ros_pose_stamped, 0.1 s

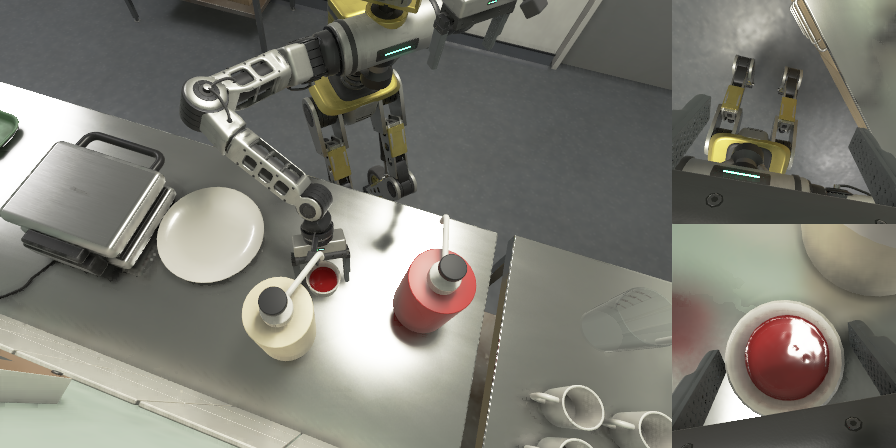R 508 -390 902, 48 -13 -87, -27 -96 0, 97. L 340 -34 1277, 0 0 -100, 0 -100 0, 110. Camera 761 -501 1758, -39 21 -90, 44 90 2
right_pose: {position: {x: 0.5078, y: -0.3905, z: 0.9022}, orientation: {x: 0.957, y: -0.135, z: 0.254, w: 0.034}}
right_gripper: {position: 0.0971}
left_pose: {position: {x: 0.3399, y: -0.0338, z: 1.2772}, orientation: {x: 1.000, y: 0.001, z: 0.000, w: 0.001}}
left_gripper: {position: 0.1100}

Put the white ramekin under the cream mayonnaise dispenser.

right_pose: {position: {x: 0.5080, y: -0.3904, z: 0.9019}, orientation: {x: 0.957, y: -0.134, z: 0.255, w: 0.035}}
right_gripper: {position: 0.1100}
left_pose: {position: {x: 0.3400, y: -0.0338, z: 1.2772}, orientation: {x: 1.000, y: 0.001, z: 0.000, w: 0.001}}
